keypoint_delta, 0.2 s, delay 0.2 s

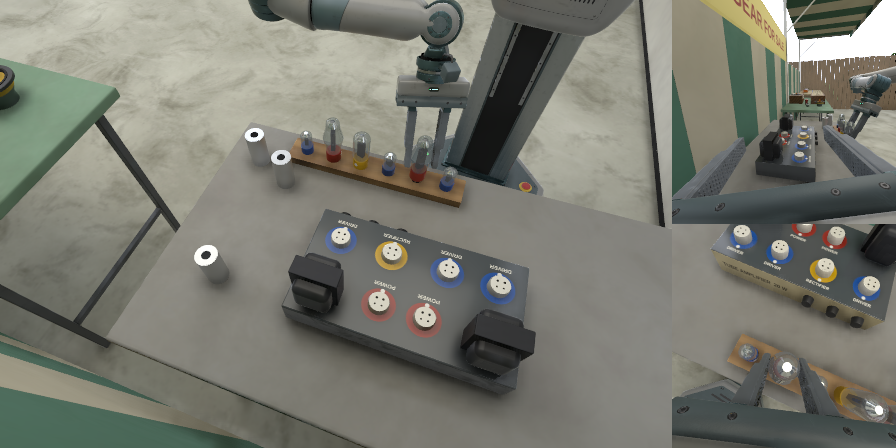R 167 615 537, -3 91 -42, -100 0 7, 45. L 509 448 178, -99 7 13, 12 -11 99, 128. Base. Camera 701, -2 85 53, 100 2 0

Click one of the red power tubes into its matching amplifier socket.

R500462501489500500509500499 L500500500500500500500500500 B500500500
